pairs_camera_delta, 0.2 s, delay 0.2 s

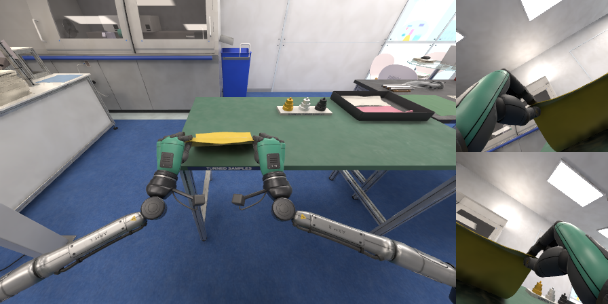R 88 -39 487, -13 -43 89, 0 -90 -43, 0, tips 16 41 125, 17 52 126, 6 45 63, -10 43 56, -22 42 51. L -122 -41 485, 18 -43 89, -1 90 44, 0, tips 14 -38 125, 17 -51 125, 6 -45 62, -10 -43 56, -22 -42 51. Base. Head 0 28. Camera 395, 0 -75 -66

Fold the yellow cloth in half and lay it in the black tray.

R: position x=+2 y=-61 z=-14 rotation rx=-11.9 ry=+0.0 rz=+0.7 thumb thumb_x=+2 thumb_y=+19 thumb_z=-7 index index_x=+4 index_y=-19 index_z=-8 middle middle_x=+0 middle_y=-1 middle_z=+1 ring ring_x=+0 ring_y=+0 ring_z=+0 little little_x=+0 little_y=+0 little_z=+0 | L: position x=+0 y=-62 z=-12 rotation rx=-12.0 ry=-0.6 rz=+0.2 thumb thumb_x=+2 thumb_y=-21 thumb_z=-8 index index_x=+3 index_y=+20 index_z=-9 middle middle_x=+0 middle_y=+0 middle_z=+0 ring ring_x=+0 ring_y=+0 ring_z=+0 little little_x=+1 little_y=+1 little_z=+0 | base forward=+0 left=+0 turn_left=+0.0
